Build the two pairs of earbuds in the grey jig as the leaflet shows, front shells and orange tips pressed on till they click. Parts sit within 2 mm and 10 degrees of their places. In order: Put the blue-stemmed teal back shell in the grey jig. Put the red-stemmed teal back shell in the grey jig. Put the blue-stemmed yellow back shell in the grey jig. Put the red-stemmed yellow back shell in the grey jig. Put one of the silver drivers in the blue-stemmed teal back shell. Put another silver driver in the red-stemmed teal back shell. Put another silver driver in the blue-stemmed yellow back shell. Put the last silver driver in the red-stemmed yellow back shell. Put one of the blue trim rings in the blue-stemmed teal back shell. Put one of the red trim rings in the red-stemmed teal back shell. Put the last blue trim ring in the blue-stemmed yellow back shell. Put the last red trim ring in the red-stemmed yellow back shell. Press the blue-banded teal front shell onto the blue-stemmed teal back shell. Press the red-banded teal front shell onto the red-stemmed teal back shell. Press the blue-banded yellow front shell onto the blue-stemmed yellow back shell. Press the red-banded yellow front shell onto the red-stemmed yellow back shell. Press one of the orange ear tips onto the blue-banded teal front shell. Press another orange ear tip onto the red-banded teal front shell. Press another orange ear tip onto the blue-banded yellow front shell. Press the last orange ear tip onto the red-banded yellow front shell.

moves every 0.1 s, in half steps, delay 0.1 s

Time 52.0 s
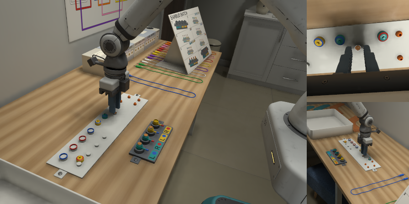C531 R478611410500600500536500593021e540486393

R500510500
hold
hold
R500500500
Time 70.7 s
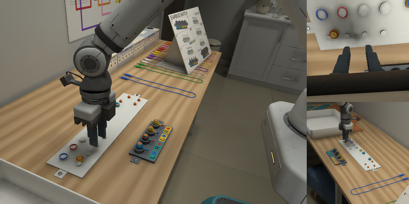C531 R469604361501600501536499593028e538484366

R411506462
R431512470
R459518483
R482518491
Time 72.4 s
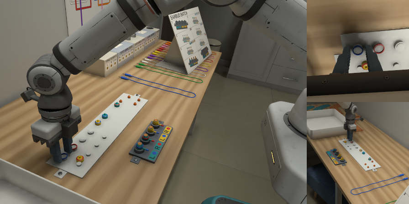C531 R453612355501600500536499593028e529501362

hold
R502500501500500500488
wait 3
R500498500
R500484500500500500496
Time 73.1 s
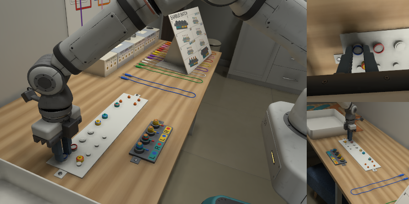C531 R453612355501600500536499593019e529500362

R504468501
R524454512
R548450529
R569462543
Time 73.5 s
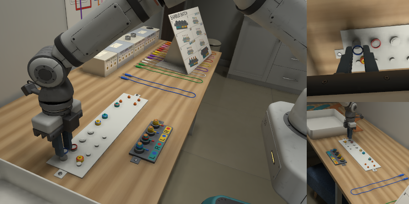C531 R455607356500600500536499593019e532495363

R584482549
R590496552
R591500555
R591500555500500500500
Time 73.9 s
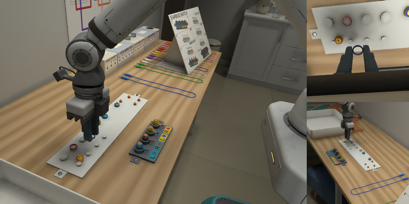C531 R472602366500600500536500593019e541481368

R592500553
R592498553
R591500555
R586500551
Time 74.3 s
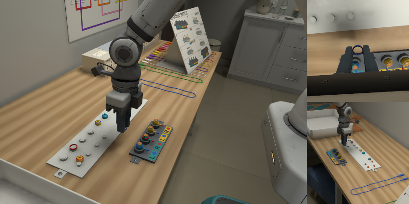C531 R492602377500600500536500593019e550471374

R575502544
R552508530
R530512518
R514510508
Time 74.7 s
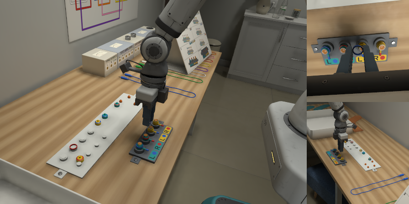C531 R509603386500600500536500593019e557465380

hold
hold
hold
hold
R500510500
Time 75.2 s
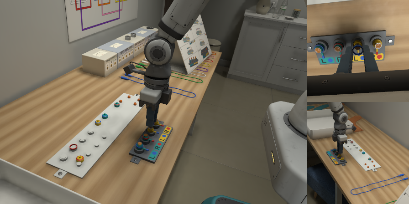C531 R510604387500600500536500593019e557465380

R501518498
R500518500
R500512500
R500510500
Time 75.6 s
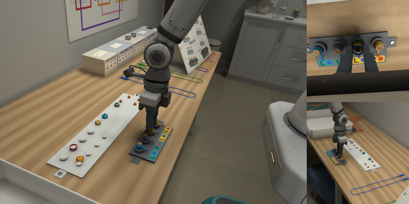C531 R510607387500600500536500593019e555467380

R500510500
R500510500
R500508500
hold
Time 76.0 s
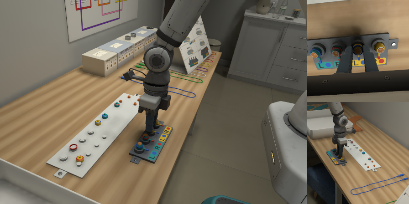C531 R510609387500600500536500593019e553468380

hold
R502500501
hold
hold
hold
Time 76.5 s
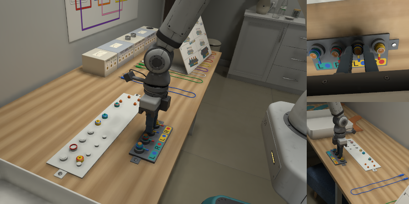C531 R510609387500600500536500593019e553469380

R500500500500500500510
R500500500500500500509
hold
hold
R498492499
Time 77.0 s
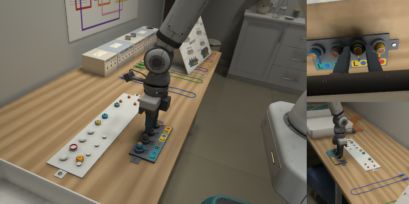C531 R510609387500600500536500593028e553469380

R495476497
R476470488
R444478475
R418490464
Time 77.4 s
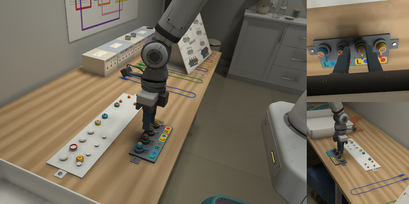C531 R506605385500600500536500593028e555467379

R405496459
R404498456
R402500456
R402500456
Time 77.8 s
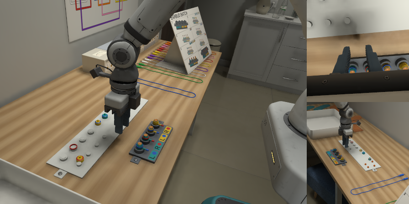C531 R486604377500600500536500593028e547474374

R402500456
R406502457
R411504460
R429510469
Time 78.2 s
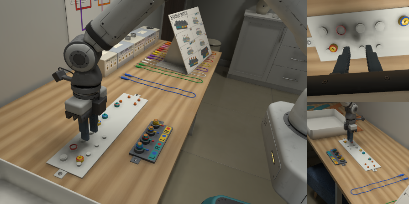C531 R465604368501600500536499593028e538485370

R457520481
R482518491
R494508498
hold
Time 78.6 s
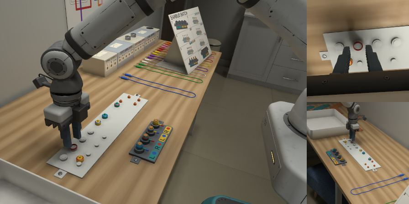C531 R457608364500600500536500593028e532495367

R502500501
hold
R502504501
R502510501
R502516501
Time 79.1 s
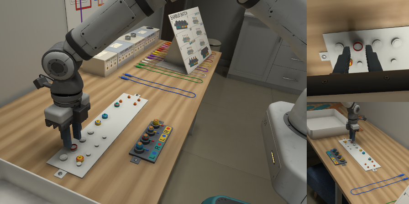C531 R457609364500600500536500593028e532495367

R500518500
R500516500
R500510500
R500506500
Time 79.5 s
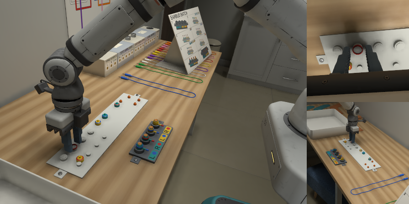C531 R457612364500600500536500593028e531497367

hold
hold
hold
R502498501500500500488
hold
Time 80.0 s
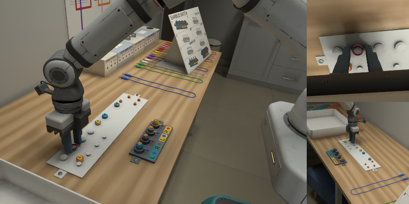C531 R457613364500600500536500593028e530497367

hold
hold
R500496500
R500484500500500500496
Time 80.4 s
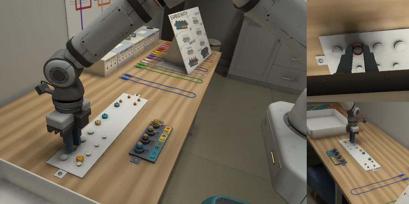C531 R457612364500600500536500593019e531497367

R503468503
R525454515
R548450529
R572464541
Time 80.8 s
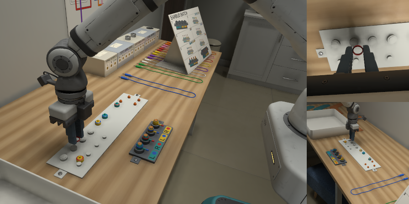C531 R462604367500600500536500593019e536488369

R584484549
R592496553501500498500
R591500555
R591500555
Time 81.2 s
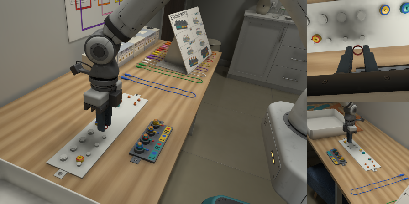C531 R481602378500600500536500593019e545476375

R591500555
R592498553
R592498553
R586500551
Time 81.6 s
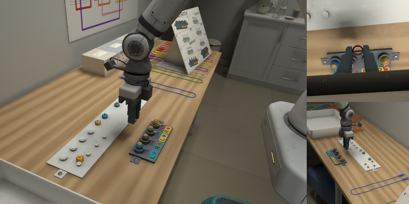C531 R501602389500600500536500593019e555468381

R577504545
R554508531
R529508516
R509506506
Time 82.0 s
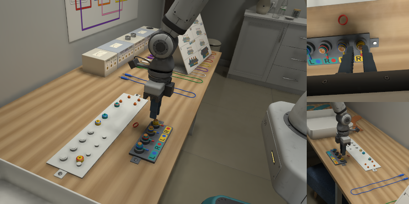C531 R513603396500600500536500593015e559465385

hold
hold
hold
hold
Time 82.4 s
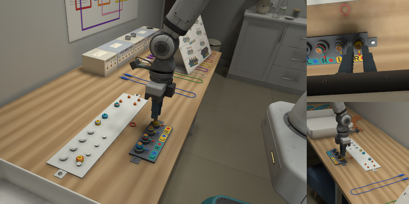C531 R513603396500600500536500593015e559465385

hold
R489496501500500500513
R475494502
R454494502
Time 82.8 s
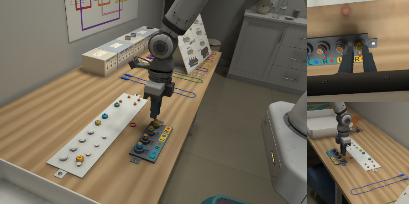C531 R512603396500600500536500593015e559465385

R437500504
R431510505
R439520503
R460524502
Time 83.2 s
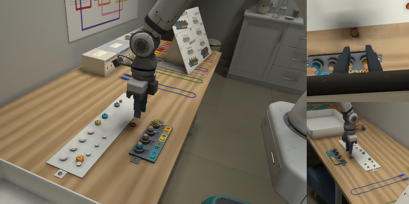C531 R499604397501600500536500593028e553470385

R483524502
R496514501
hold
hold
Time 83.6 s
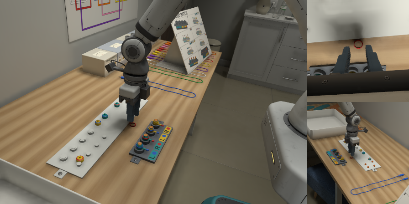C531 R495608398500600500536500593028e548474386

hold
hold
hold
R502500499
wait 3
R502508501
R502516501
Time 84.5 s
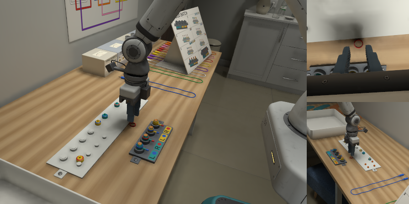C531 R495608398500600500536500593028e548474386

R502522501
R500522500
R500522500
R500520500
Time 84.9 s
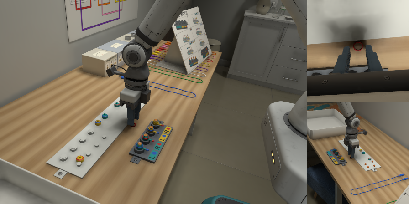C531 R495612398500600500536500593028e546477387

R500514500
R500508500
hold
hold
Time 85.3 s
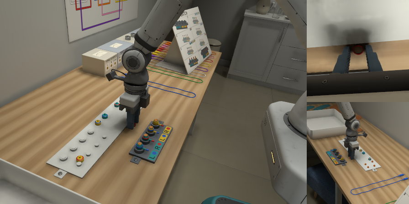C531 R495615398500600500536500593028e545479387

hold
R500500500500500500488
hold
hold
hold
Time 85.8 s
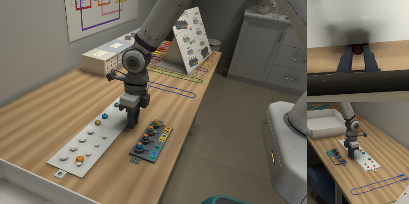C531 R495616398500600500536500593019e544479387

R502490501
R502474501500500500495
R513454499
R532434498
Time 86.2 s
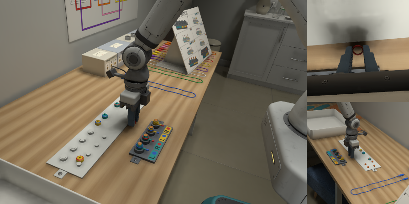C531 R496610398500600500536500593019e548475386

R555438496
R578466495
R576494495
R554508498
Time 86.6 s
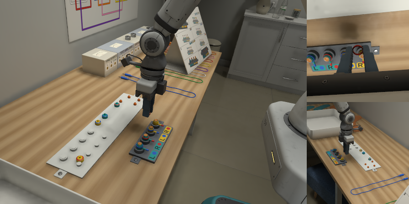C531 R510602397500600500536500593019e559465385

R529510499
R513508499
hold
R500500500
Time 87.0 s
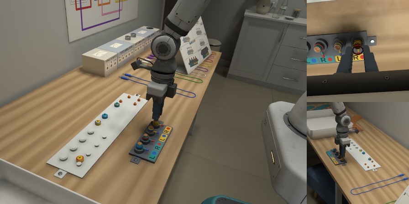C531 R514604396500600500536500593019e559465385

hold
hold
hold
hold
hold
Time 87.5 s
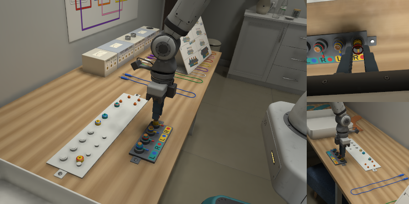C531 R514604396500600500536500593019e559465385

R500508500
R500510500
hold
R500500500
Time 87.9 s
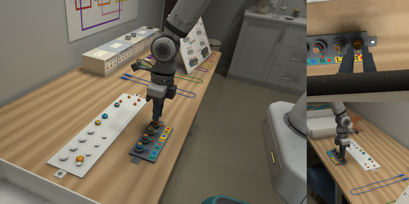C531 R514605396501600500536500593014e558465386

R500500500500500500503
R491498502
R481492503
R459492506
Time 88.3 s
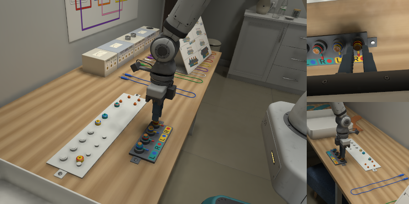C531 R513605397501600500536500593017e558466386

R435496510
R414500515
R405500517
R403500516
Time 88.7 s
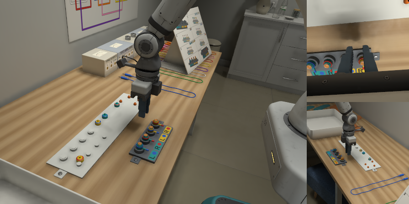C531 R501604399501600500536500593017e553470386

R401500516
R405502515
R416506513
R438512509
